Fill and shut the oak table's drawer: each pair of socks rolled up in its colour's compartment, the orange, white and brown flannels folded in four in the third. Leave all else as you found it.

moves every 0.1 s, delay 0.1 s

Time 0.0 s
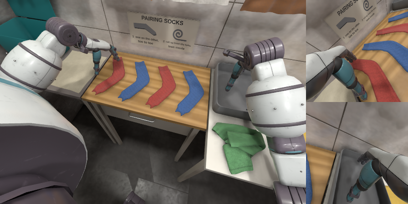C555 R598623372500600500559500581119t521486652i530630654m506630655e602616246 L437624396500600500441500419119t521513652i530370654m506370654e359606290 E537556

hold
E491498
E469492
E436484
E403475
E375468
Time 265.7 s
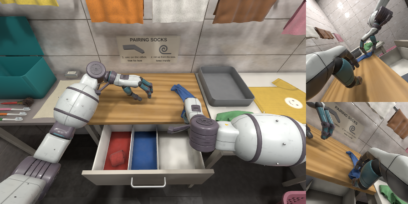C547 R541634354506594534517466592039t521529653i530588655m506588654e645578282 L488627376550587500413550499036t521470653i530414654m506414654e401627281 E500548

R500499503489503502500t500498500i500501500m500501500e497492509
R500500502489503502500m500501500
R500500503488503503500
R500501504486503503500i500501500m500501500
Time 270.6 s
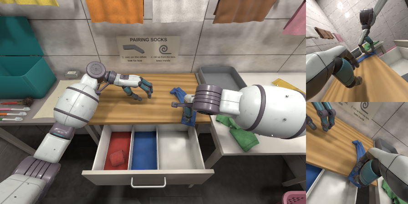C547 R540635350499600492513508599011t521542653i530574654m506574654e646571285 L488627376550586500414550499036t521470653i530414654m506414654e401627281 E500548

R500502494497496501500i500499500
R500501496i499499500
hold
hold
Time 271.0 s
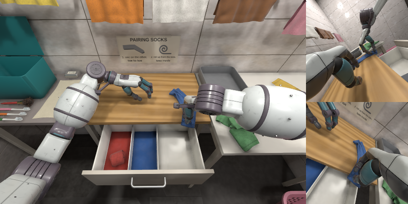C547 R540635349499599490510510599011t521542653i530574654m506574654e647571284 L488627376550586500414550499036t521470653i530414654m506414654e401627281 E500548

hold
R500501500494500500500i500501500m499502500e498494506
R501501501488500501500t500499500
R500500503485500501500i500502501m499503501
R500500503485500501500t500498500i500502501m500503501
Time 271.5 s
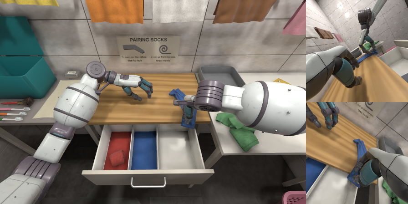C547 R541635348498598480510520597012t521542653i530574654m505574654e645568287 L488627376550587500413550499036t521470653i530414654m506414654e401627282 E500548

R501500503485500502500i500503501
R501500502486500502500i501503500m500504501
R500500500491500501500t500497500i501505500m500505501
R500500498496500500500t500499500
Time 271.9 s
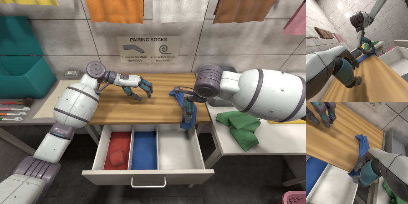C547 R540634349496592460509540591017t521540653i530576654m505577655e643568290 L488627376550587500413550499036t521470653i530414654m506414654e401627281 E500548

R500500497t500496500i500507500m501507500
R500500497t500498500i500505500m501505500
R500500497t500495500i500508500m501507500
R500500497t500496500i500507500m500506500
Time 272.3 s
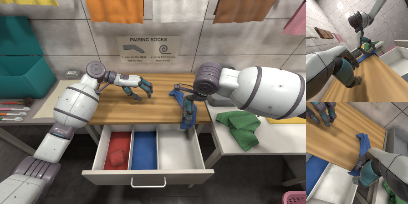C547 R540633348496591460509541591024t521537653i530581654m506582654e643567290 L488627376550587500413550499036t521470653i530414654m506414654e401627282 E500548

Ri500506501m500506501
Rm500504501
hold
Rm500502501
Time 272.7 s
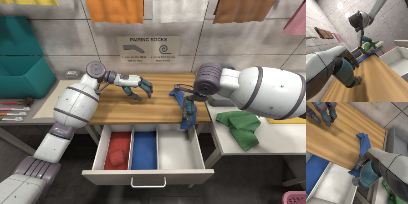C547 R540633347496591460509541591032t521533653i530585654m506586654e643567290 L488627376550586500414550500036t521470653i530414654m506414654e401627282 E500548

Ri500502501m500501501
hold
Ri500501501m499500501
hold
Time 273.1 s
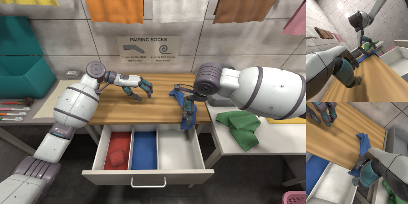C547 R540633347496591460509541591031t521533653i530584655m506585655e643567290 L488627376550587500414550499036t521470653i530414654m506414654e401627281 E500548

Rm499500501
hold
hold
Rm501500500
